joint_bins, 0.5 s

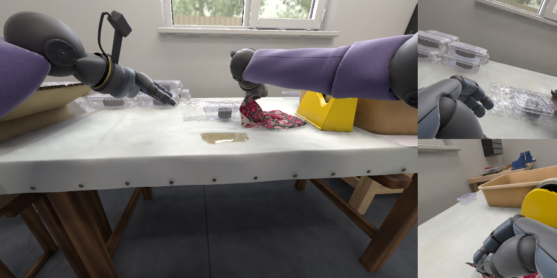R joints 85 6 -60 46 -1 -73 140, 844 -199 831, 78 13 -61, 15 -99 -2, 0, tips 17 37 106, 26 42 108, 7 42 108. L joints 57 22 -37 105 27 -62 85, 664 63 853, 25 -78 -57, -95 -31 0, 45, tips 17 -10 105, 26 -71 107, 7 -71 107. Torso joints 168. Head -5 23. Camera 280 -7 910, 92 -7 -40, -8 -100 0

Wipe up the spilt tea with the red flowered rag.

128 128 128 127 128 129 128 0 128 128 128 128 128 128 128 128 128 128 128 128 128 128 128 128 136 128 128 128 128 128 128 128 128 128 128 128 128
